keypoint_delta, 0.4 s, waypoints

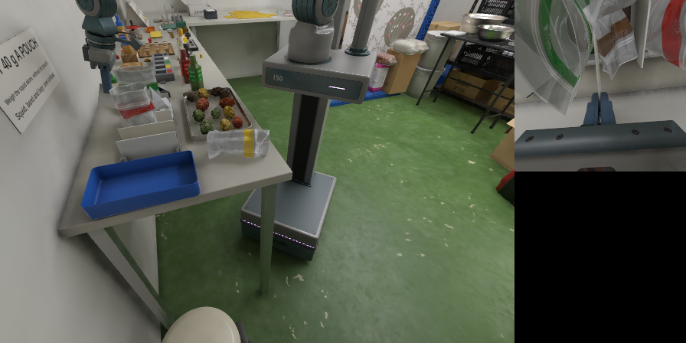R -456 283 703, -25 97 -6, 29 2 -96, 2. Base. Camera 1236, 0 66 75, 100 0 0

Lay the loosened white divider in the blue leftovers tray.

R489475496474491477473490486 B500500500
